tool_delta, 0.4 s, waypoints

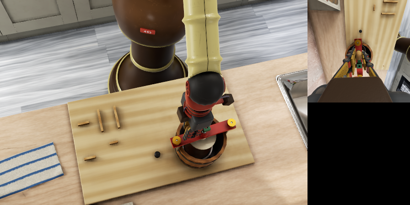R 139 968 351, 0 100 0, -32 0 95, 20. Base. Camera 2141, 3 91 41, 100 -4 0

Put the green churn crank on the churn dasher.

R500500518500500500481 B500500500
